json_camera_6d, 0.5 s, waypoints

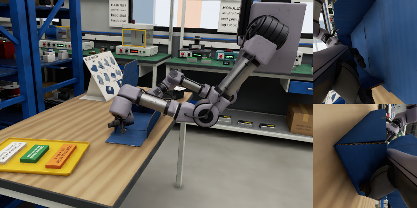R -73 23 1457, -73 59 34, -25 23 -94, 3, tips 14 38 123, 21 56 124, 5 57 125, -12 59 121, -32 64 109. L -178 97 1202, -61 41 67, -70 12 -71, 28, tips 15 -17 108, 24 -76 110, 5 -43 75, -11 -40 66, -27 -37 59. Base. Camera 498, 4 -95 -30
{"right": {"position": [-0.073, 0.023, 1.457], "rotation": [0.636, 0.771, 0.018, -0.248, 0.226, -0.942], "gripper": 0.003, "thumb": [0.014, 0.038, 0.123], "index": [0.021, 0.056, 0.124], "middle": [0.005, 0.057, 0.125], "ring": [-0.012, 0.059, 0.121], "little": [-0.032, 0.064, 0.109]}, "left": {"position": [-0.178, 0.097, 1.202], "rotation": [0.372, 0.903, -0.214, -0.696, 0.118, -0.708], "gripper": 0.028, "thumb": [0.015, -0.017, 0.108], "index": [0.024, -0.076, 0.110], "middle": [0.005, -0.043, 0.075], "ring": [-0.011, -0.040, 0.066], "little": [-0.027, -0.037, 0.059]}, "base": [0.000, 0.000, 0.000]}

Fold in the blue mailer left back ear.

{"right": {"position": [-0.073, 0.036, 1.463], "rotation": [0.626, 0.779, 0.031, -0.245, 0.235, -0.941], "gripper": 0.000, "thumb": [0.021, 0.077, 0.100], "index": [0.019, 0.035, 0.115], "middle": [0.005, 0.044, 0.119], "ring": [-0.011, 0.054, 0.119], "little": [-0.032, 0.064, 0.109]}, "left": {"position": [-0.146, 0.083, 1.217], "rotation": [0.666, 0.744, -0.052, -0.554, 0.447, -0.702], "gripper": 0.028, "thumb": [0.016, -0.016, 0.108], "index": [0.024, -0.077, 0.110], "middle": [0.005, -0.044, 0.075], "ring": [-0.011, -0.040, 0.067], "little": [-0.027, -0.037, 0.059]}, "base": [0.000, 0.000, 0.000]}
